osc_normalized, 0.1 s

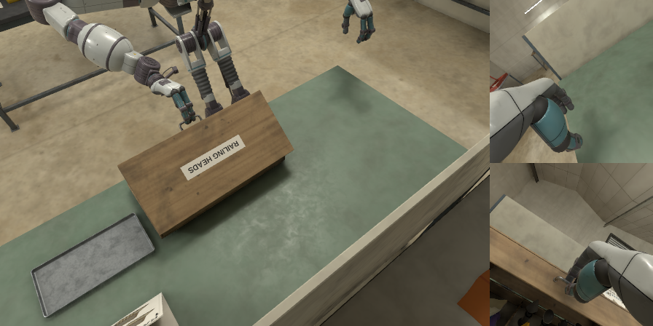R 619 -470 252, 72 2 -69, 69 2 72, 2, tips 21 46 153, 29 68 154, 5 68 154. L 662 295 301, 0 -1 -100, -100 -1 0, 60, tips 21 -18 153, 30 -98 155, 6 -99 155. Base. Camera 1421 -769 1056, -51 33 -79, 58 81 -4

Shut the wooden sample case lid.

[-0.033, 0.001, -0.038, -0.003, -0.024, 0.000, 1.00, 0.000, 0.000, 0.000, 0.000, 0.000, 0.000, 0.000, 0.000, 0.000, 0.000, 0.000, 0.000, 0.000, 0.000, 0.000, -0.01, 0.000, 0.000, 0.000, 0.000, 0.000, 0.000, 0.000, 0.000, 0.000, 0.000, 0.000, 0.000]
